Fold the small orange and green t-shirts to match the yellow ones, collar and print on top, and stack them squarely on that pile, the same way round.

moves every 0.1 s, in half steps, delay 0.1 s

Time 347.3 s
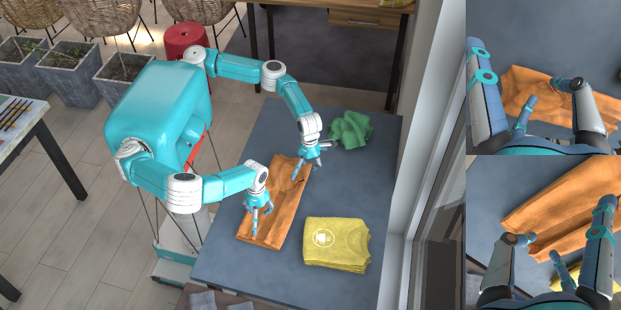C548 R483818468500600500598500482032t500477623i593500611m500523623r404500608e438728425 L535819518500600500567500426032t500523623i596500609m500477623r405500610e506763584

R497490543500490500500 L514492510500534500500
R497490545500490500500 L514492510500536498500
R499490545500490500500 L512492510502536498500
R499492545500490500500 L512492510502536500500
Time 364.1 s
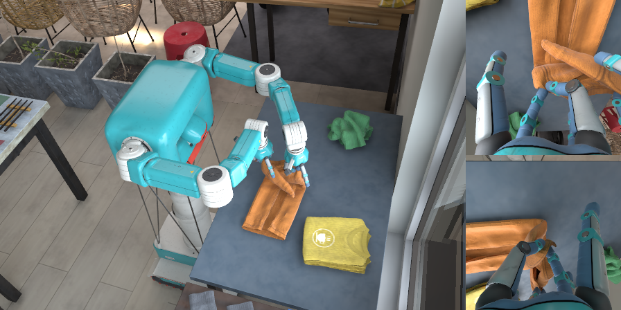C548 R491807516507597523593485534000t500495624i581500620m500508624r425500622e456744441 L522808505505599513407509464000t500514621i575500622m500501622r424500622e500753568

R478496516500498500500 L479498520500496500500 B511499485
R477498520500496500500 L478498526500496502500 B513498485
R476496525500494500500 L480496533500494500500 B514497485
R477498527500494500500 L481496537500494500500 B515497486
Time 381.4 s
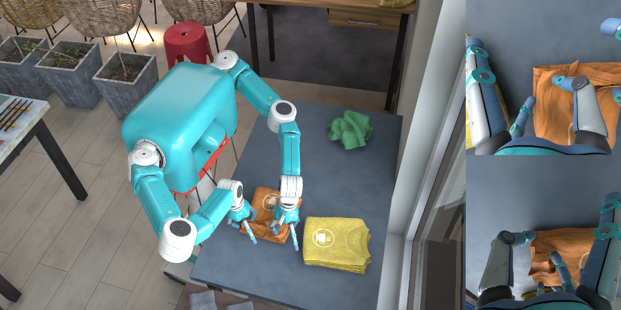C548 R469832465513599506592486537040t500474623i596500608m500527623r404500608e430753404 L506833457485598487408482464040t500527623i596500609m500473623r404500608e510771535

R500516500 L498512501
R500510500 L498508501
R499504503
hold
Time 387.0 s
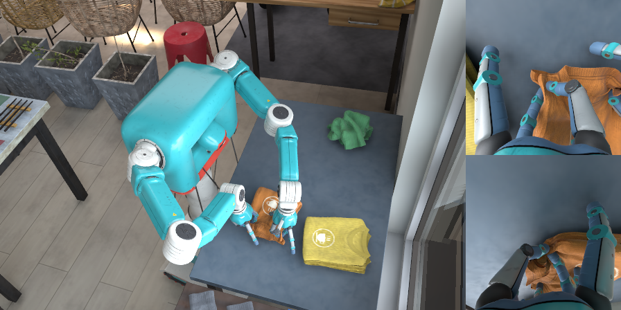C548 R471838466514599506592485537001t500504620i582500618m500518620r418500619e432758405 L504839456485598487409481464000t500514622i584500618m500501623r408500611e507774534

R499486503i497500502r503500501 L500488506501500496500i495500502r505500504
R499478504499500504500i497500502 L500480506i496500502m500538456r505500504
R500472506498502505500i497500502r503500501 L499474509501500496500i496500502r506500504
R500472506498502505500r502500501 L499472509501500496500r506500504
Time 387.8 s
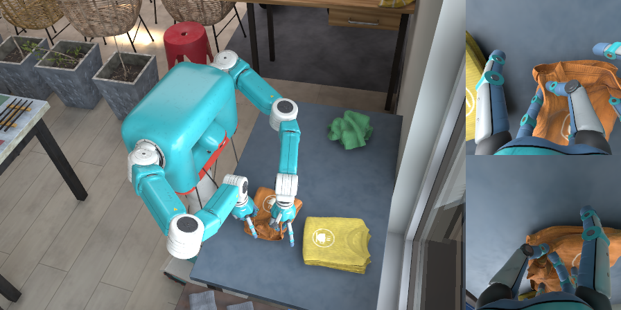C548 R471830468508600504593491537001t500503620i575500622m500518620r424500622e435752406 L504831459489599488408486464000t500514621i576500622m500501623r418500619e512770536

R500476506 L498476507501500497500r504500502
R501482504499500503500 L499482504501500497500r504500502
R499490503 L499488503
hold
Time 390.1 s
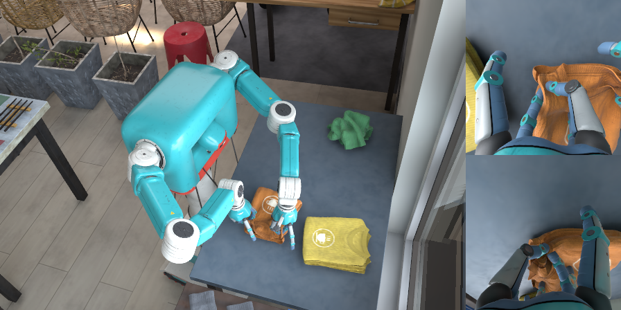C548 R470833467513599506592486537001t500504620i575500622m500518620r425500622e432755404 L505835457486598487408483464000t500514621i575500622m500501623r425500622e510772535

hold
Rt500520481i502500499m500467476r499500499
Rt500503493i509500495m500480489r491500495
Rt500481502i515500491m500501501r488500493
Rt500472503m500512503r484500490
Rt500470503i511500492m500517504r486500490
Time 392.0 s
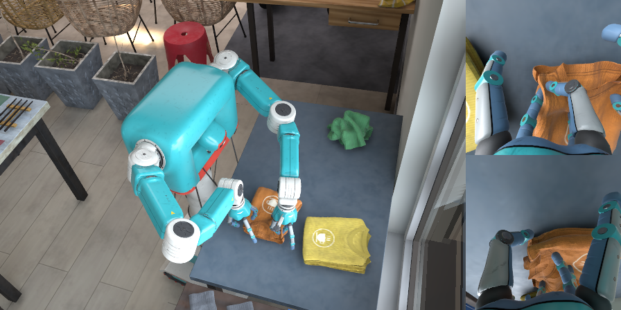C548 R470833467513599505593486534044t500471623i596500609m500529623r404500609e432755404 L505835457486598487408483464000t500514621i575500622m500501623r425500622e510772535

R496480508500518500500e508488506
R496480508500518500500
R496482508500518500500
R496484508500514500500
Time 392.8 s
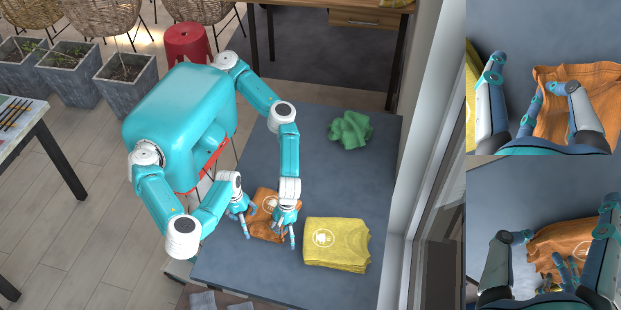C548 R469827470513599503598486515044t500471623i596500609m500529623r404500609e434752406 L505835457486598487408483464000t500514621i575500622m500501623r425500622e510772535

R500498500
hold
hold
R501500502499506498500
R506504504499512498500
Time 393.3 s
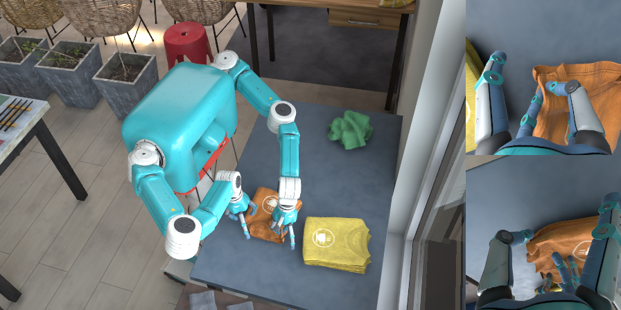C548 R469827469513599503598486515044t500471623i596500609m500529623r404500609e434752406 L505835457486598487408483464000t500514621i575500622m500501623r425500622e510772535

R508508506501516497500
R508512504501520496500
R505514502499514498500
R501514502499506498500
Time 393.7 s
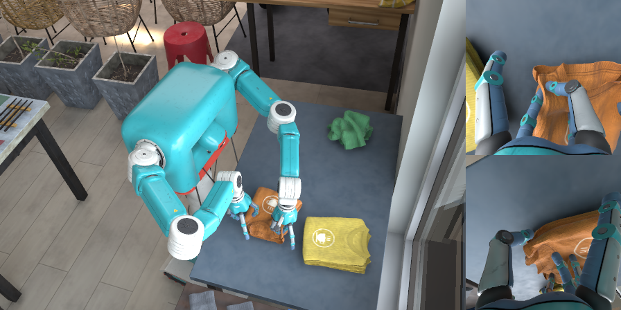C548 R471829470516599501599484504044t500471623i596500609m500529623r404500609e435755406 L505835457486598487408483464000t500514621i575500622m500501623r425500622e510772535

R498514501
R498516501500500500500
R498518501
R498518501
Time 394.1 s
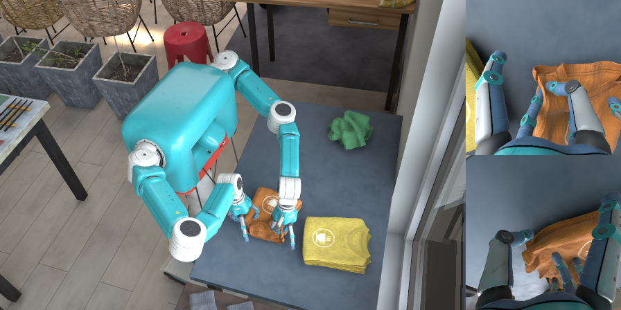C548 R471833470516599500599484501044t500471623i596500609m500529623r404500609e436758407 L505835457486598487408483464000t500514621i575500622m500501623r425500622e510772535

R498514501
R501508502
R501504502
hold
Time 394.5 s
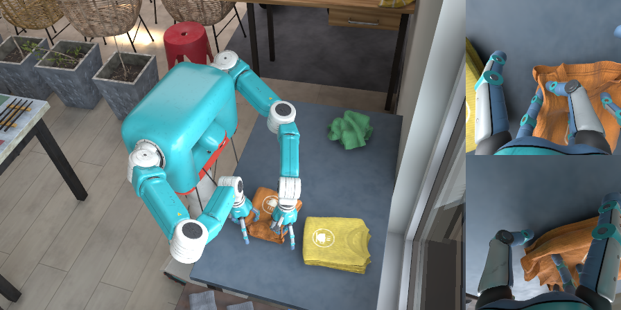C548 R471837470516599501599484501044t500471623i596500609m500529623r404500609e436760407 L505835457486598487408483464000t500514621i575500622m500501623r425500622e510772535

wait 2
R498498501
R498500501
R500502500
R500504500
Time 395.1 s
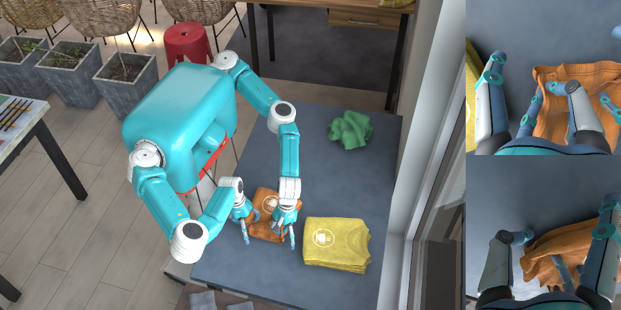C548 R471837470516599501599484501044t500471623i596500609m500529623r404500609e436761407 L505835457486598487408483464000t500514621i575500622m500501623r425500622e510772535

R500504500
hold
hold
hold
Rm500500501
Rt500499501 L500498500
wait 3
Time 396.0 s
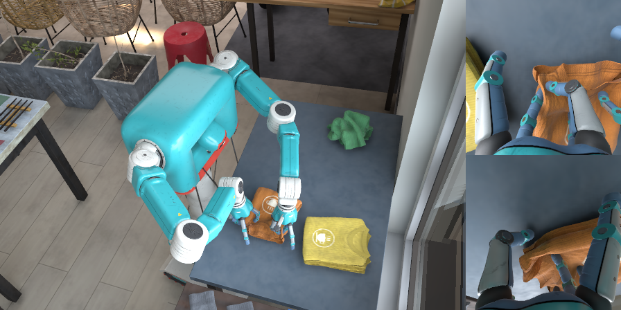C548 R471838470516599501599484502043t500472623i596500609m500528623r404500609e436761407 L505835457486598487408483464000t500514621i575500622m500501623r425500622e510772535

Rm500501500
Rt500500501m500499500
Rt500504501m500494500
Rt500505500
R503504501t500505500m500494500
R503502501t500506500m500493499
Rt500505500m500493499
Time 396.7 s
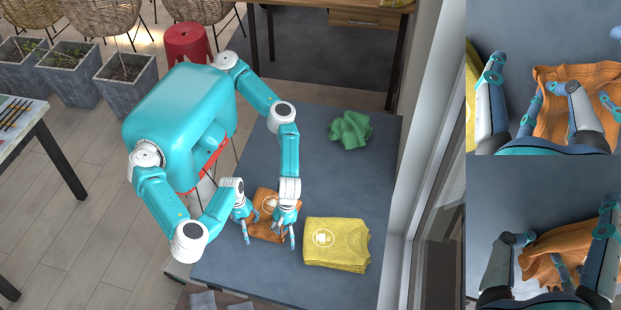C548 R471838470516599500599484502036t500476623i596500609m500525624r404500609e437761407 L505835457486598487408483464000t500514621i575500622m500501623r425500622e510772535

R500502500t500505500m500493499
Rt500505500
R498502501t500505500m500499500
R498502501t500505500
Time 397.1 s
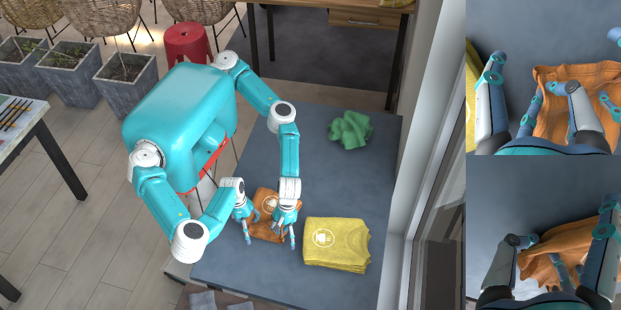C548 R472838470516599501599484501026t500482623i596500609m500522624r404500609e437761407 L505835457486598487408483464000t500514621i575500622m500501623r425500622e510772535

R500504500t500506500
Rt500506500
Rt500506500
Rt500506499
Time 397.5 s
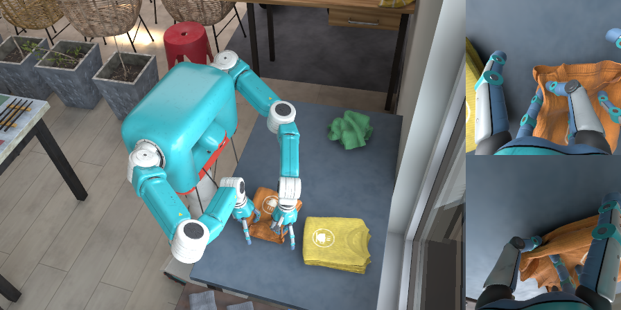C548 R473838470517599501599483501019t500488624i596500609m500521623r404500609e437761407 L505835457486598487408483464000t500514622i575500622m500501623r425500622e510772535

Rt500506499
R498504501t500506499
Rt500506500
Rt500506500
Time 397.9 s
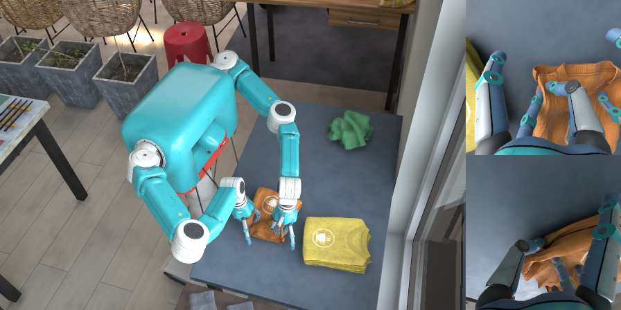C548 R473838470517599501599483501014t500494624i596500609m500522623r404500609e437761408 L505835457486598487408483464000t500514621i575500622m500501623r425500622e510772535

Rt500506499
Rt500514491i498500502m500480491r502500502
Rt500524479i495500504m500465477r504500503
Rt500528472m500458465r505500504
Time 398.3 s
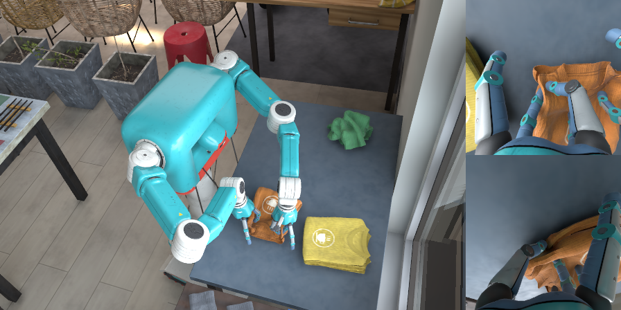C548 R473838470517599501599483501007t500500623i596500609m500520623r404500609e437761408 L505835457486598487408483464000t500514621i575500622m500501623r425500622e510772535

Rt500525475i495500504m500461468r505500504
Ri495500504r505500504
Ri495500504r505500504
Ri494500504r506500504
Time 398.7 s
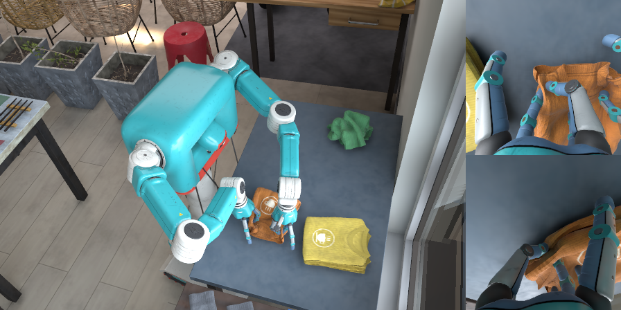C548 R473838470517599501599483501001t500503621i590500614m500518621r410500613e437762408 L505835457486598487409483464000t500514622i575500622m500501623r425500622e510772535

Ri494500504r506500504
Rr506500503
Ri495500503r506500503
R496498499i497500502r506500503 L499496503
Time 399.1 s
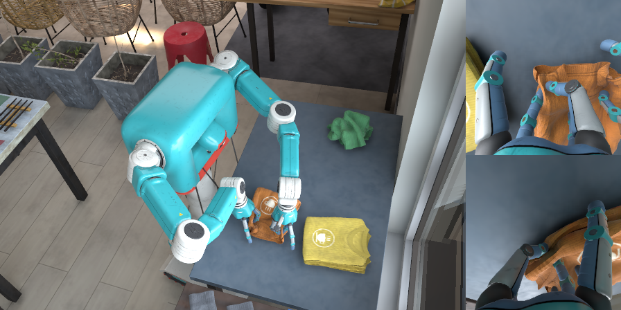C548 R473838470517599501599483501001t500503621i584500618m500518621r417500618e437762408 L505835457486598487409483464000t500514622i575500622m500501623r425500622e510772535

R496494501499500503500r505500503 L499492503
R498486501499498504500r504500502 L499486504
R499478503502496506500 L498482505501500497500
R499474503502496506500i501500499m500462469r502500501 L498480507
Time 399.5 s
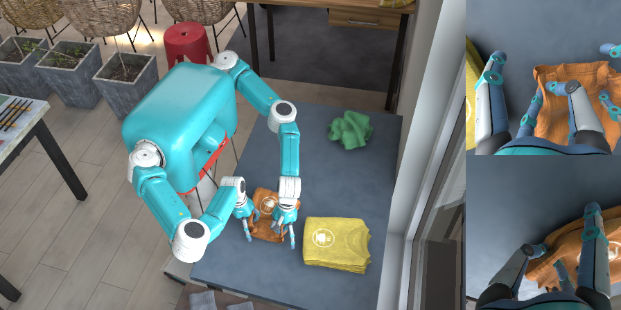C548 R472837470515599500599485502001t500503621i581500620m500517621r423500621e437761408 L505833457486598487408483464000t500514622i575500622m500501623r425500622e510771535

R499472504500496506500 L498478507501500497500
R501472504500496506500 L498478507501502497500
R499472504502496506500i498500501 L498478507501500497500
R499472503501496504500 L498480507501500497500
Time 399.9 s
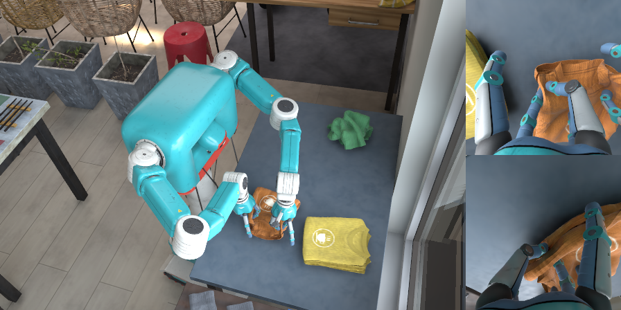C548 R473832471510599502599490505001t500503621i581500619m500517621r424500622e438756408 L505830458488599489408485464000t500514621i575500622m500501623r425500622e512769536

R499472503499496504500i497500501 L498480507501500497500
R499476503500498506500i498500501 L498482505501500497500
R501480502501498504500i498500501 L499484504499500498500
R499488503501498502500i497500501 L499490503
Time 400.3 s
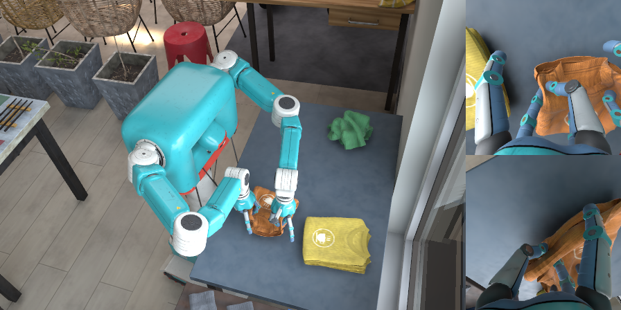C548 R473827471506600502600493507001t500503621i578500621m500517621r425500622e439753408 L505826460490599489408487463000t500514621i575500622m500501623r425500622e514767537

R499494503i498500501
Ri498500501
hold
hold
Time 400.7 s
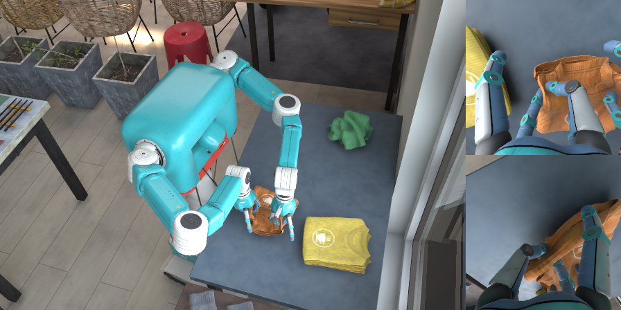C548 R473825472506600503599494508001t500502621i576500622m500517621r425500622e439752408 L505825460490599489408487464000t500514621i575500622m500501623r425500622e514766537

R499490503498500501500 L499488503
R499480504496500501500 L499480503
R500470506494498502500 L499472504497498499500
R500466506493496504500 L498466505496498499500
R500460506493496504500 L500460506496498499500
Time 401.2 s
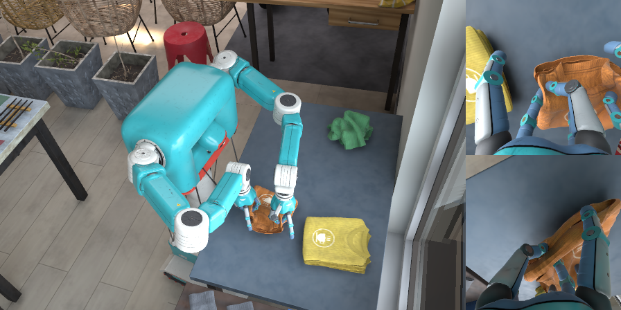C548 R473822472505600500600495509001t500502621i575500622m500517621r425500622e440749410 L505822460491599488408487463000t500514621i575500622m500501623r425500622e515765538

R501454508491498505500 L500454506496498499500
R499448509489496506500e521458525 L501448508496496499500
R501444508487496506500 L501446508494496502500
R501442508486496507500 L503444509494496500500
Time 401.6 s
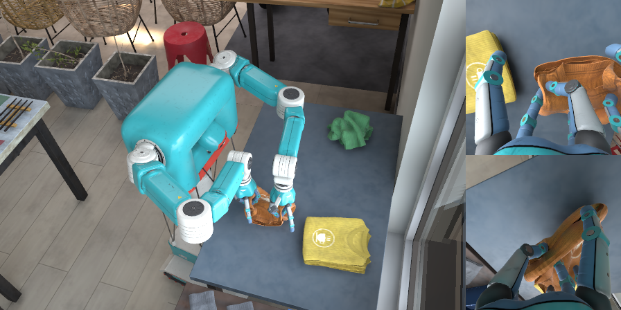C548 R473813473501600494599500512001t500502621i575500622m500517621r425500622e444742413 L505812461491598485409486462000t500514621i575500622m500501623r425500622e519760541

R500440506484494510500 L501440510494496500500
R500442506482494510500 L502442512492496501500
R500446506482492510500 L503446514492496501500
R499454504484488508500 L503454516492490501500
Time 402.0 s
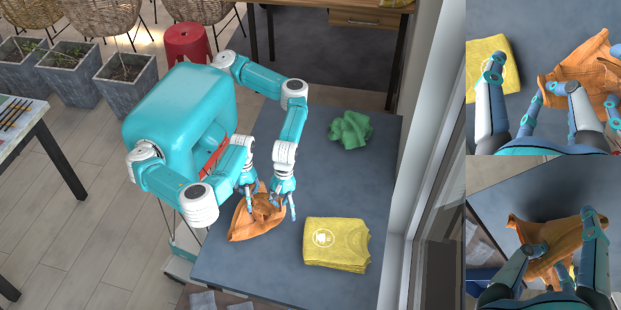C548 R473801474495598482599508515001t500502621i575500622m500517621r425500622e448733419 L506801463492597479410484460000t500514622i575500622m500501623r425500622e523754545

R500460500487482505500 L503462516492484501500
R501466496488476502500 L504466518491478503500
R501468491490472501500 L505466520491476503500e520496529
R502470489490470501500 L506470523491474503500e521500531
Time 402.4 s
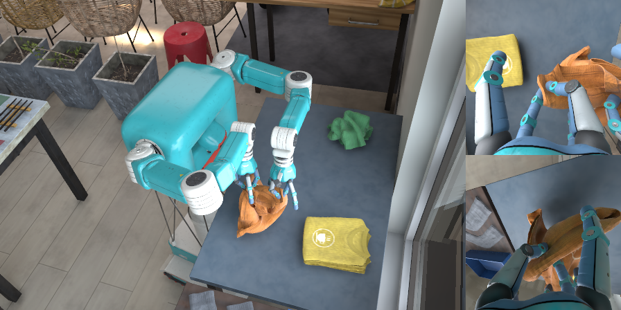C548 R474792474494596471595514526001t500502621i575500622m500517621r425500622e450727424 L507792466493596472415480451000t500514622i575500622m500501623r425500622e527751550

R503472484490470501500e489476499 L508472523491474503500
R504472482489470499500e489476499 L508472523491474503500
R506474481489470499500 L508474523491474503500
R507480478490470501500 L507480521492474503500
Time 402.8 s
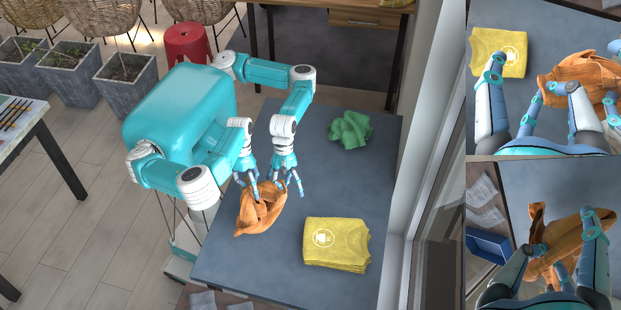C548 R475786470501593464587517546001t500502621i575500622m500517621r425500622e448723424 L509786471498593464426474438000t500514621i575500622m500501623r425500622e531749557

R509480476490470501500 L508480518492474501500
R509484476490470501500 L507484514490474501500
R509486478489470499500 L505486513491474503500
R511490477491470499500 L505490509491474503500
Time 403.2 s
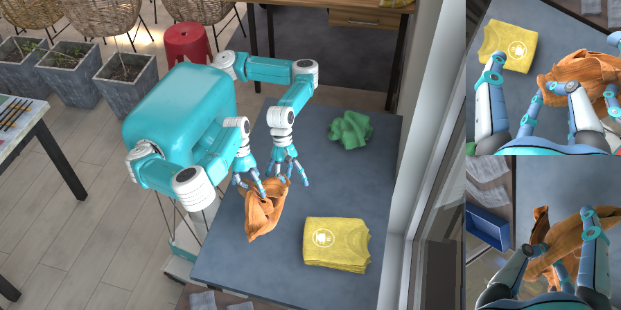C548 R477783465508590458575522563001t500502621i575500622m500517621r425500622e445721423 L511783474504590457440468426000t500514621i575500622m500501623r425500622e534748563

R513494477491470499500 L503494503492472501500
R515496476491468499500 L503498501492472501500
R516496473493468498500 L502496499492472501500
R519496470495470498500 L506496500494472500500
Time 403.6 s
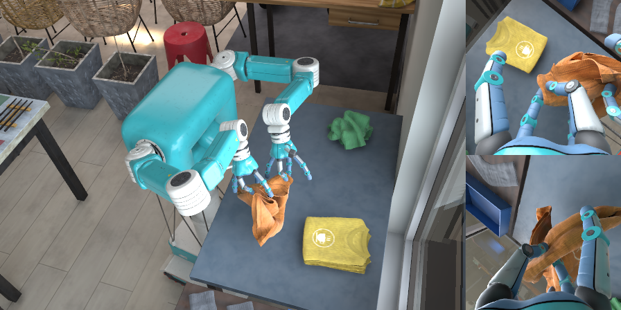C548 R481782460519587455559526577001t500502621i575500622m500516621r425500622e442722419 L512782475512587453456462418000t500514621i575500622m500501623r425500622e535748564

R525496468495470498500 L506496498494472500500
R529496467492470496500 L506496498494472500500
R531496466492468496500 L506498498494472500500
R533496466495468498500 L508498497492472501500
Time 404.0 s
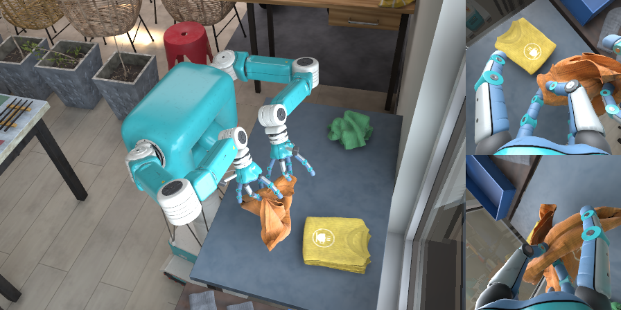C548 R487781453531585457540529587001t500502621i575500622m500516621r425500622e436724414 L514781475522585452475458413000t500514621i575500622m500501623r425500622e534747563

R535498465495470498500 L509496495492472501500
R538496468492470496500 L511496496494472500500
R540496467492468496500 L513496495494472500500
R540496469495468498500e476508485 L513498495494474500500
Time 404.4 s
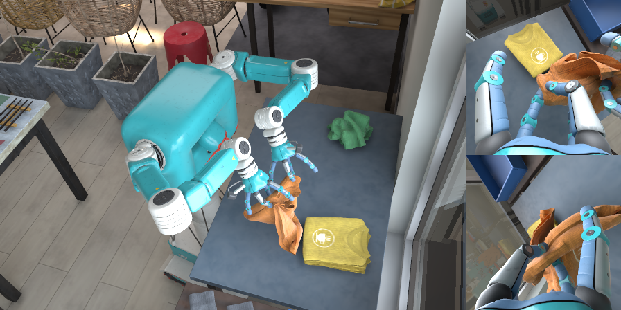C548 R495781446542583462520533592000t500502621i575500622m500516621r425500622e430727409 L517781474532582454493453412000t500514621i575500622m500501623r425500622e533747561

R541498471495470498500e482506489 L514498493494474500500e494510487
R545500472495474498500 L520500491494476500500
R550502472497476499500 L523504488494478502500t500472479
R550504472497476499500 L525504485496480501500
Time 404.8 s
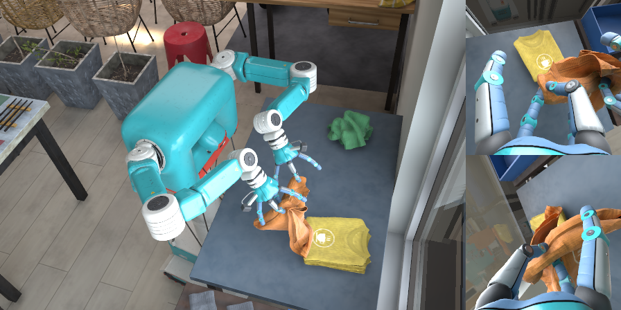C548 R504782439550581469500536593000t500502621i575500622m500516621r425500622e426729406 L521781472541580457510449415000t500514621i575500622m500501623r425500622e532748558

R549504475497478497500 L526504483496480501500
R547506476497480497500 L526504483496482499500
R543506479497482499500 L526506485496484499500
R538506483497484499500 L522506484496486501500
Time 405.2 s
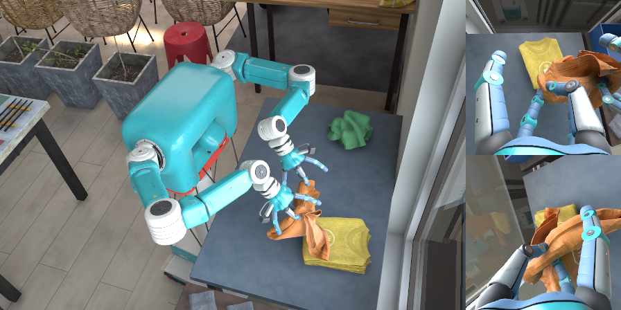C548 R516783433556579476485538591000t500502621i575500622m500516621r425500622e427732406 L527783469546580461523446419000t500514621i575500622m500501623r425500622e530749555

R535504484497486499500 L521504487496488501500
R531502485499488498500 L517502488497490499500
R526502489499490498500 L516502490497492499500
R521502493498492501500 L512502492498494501500
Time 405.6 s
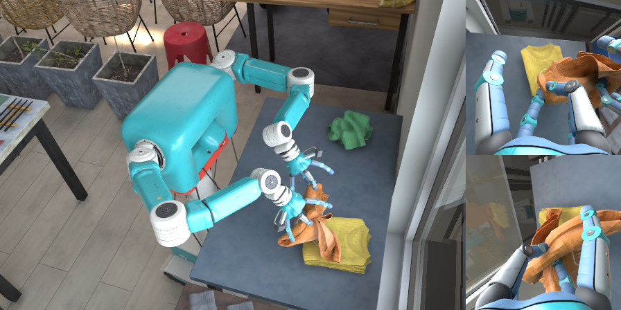C548 R524785430559579481476539589000t500502621i575500622m500516621r425500622e429735406 L532785466549579463531445422000t500514621i575500622m500501623r425500622e528750553

R515500495498494501500 L509500495498494501500
R508498497 L503498497
hold
hold
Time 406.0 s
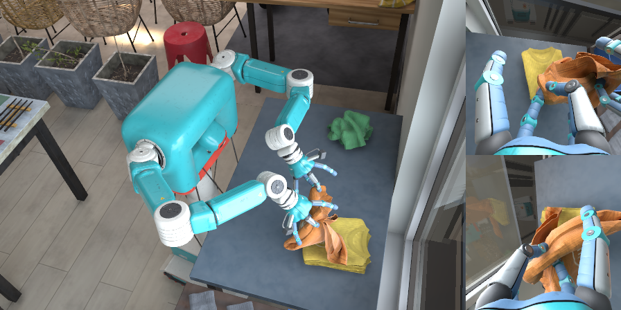C548 R528786428559579483472540587000t500502621i575500622m500516621r425500622e431736406 L534785464551579465534444424000t500513621i575500622m500501623r425500622e528751551

hold
hold
hold
hold
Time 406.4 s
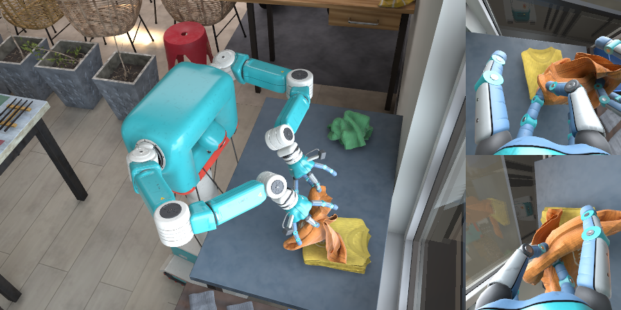C548 R528786428559579483472540587000t500502621i575500622m500516621r425500622e431736406 L534785464551578464534444424000t500513621i575500622m500501623r425500622e528751551

hold
hold
hold
hold
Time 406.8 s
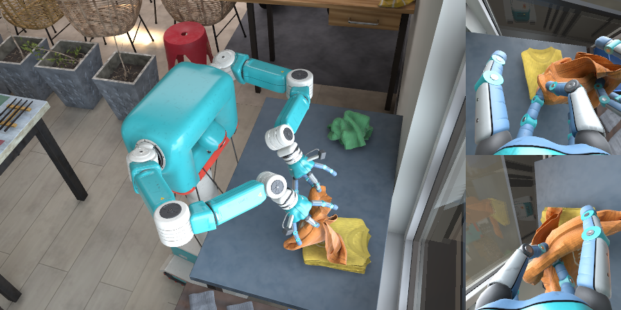C548 R528786428559579483472540587000t500502621i575500622m500516621r425500622e431736406 L534785464551578464534444424000t500513621i575500622m500501623r425500622e528751551

hold
hold
hold
hold
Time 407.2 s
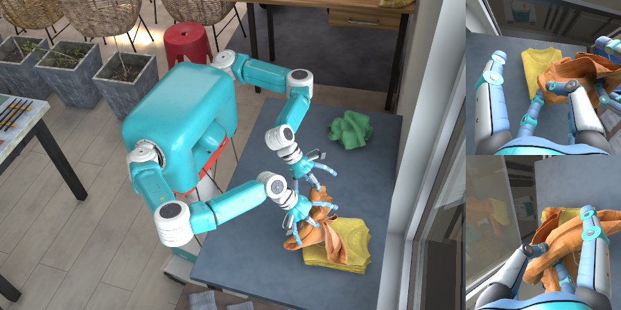C548 R528786428559579483472540587000t500502621i575500622m500516621r425500622e431736406 L534785464551578464534444424000t500513621i575500622m500501623r425500622e528751551

hold
hold
hold
hold
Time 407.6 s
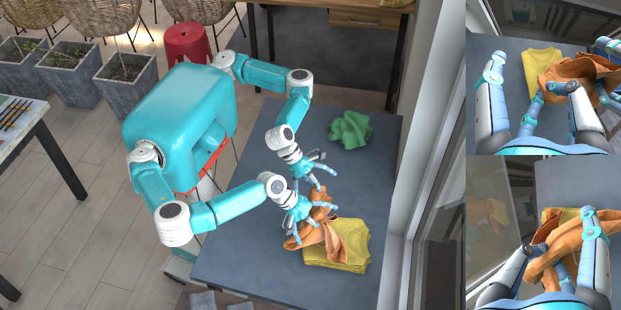C548 R528786428559579483472540587000t500502621i575500622m500516621r425500622e431736406 L534785464551578464534444424000t500513621i575500622m500501623r425500622e528751551

hold
hold
hold
R498496507500498500500 L498496507501500502500
R498494511501498502500 L500496513503500501500
